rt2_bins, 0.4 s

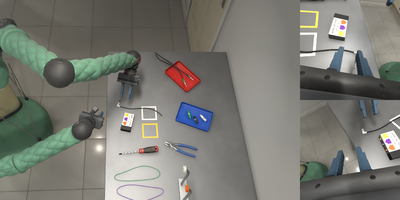R 649 405 116, -44 63 -64, 82 57 0, 30. L 630 588 69, 50 -60 -62, -78 -63 -1, 30. Camera 1290 105 1505, -34 35 -87, 62 78 7

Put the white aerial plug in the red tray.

0 128 128 128 128 128 128 186 115 118 120 128 128 119 186
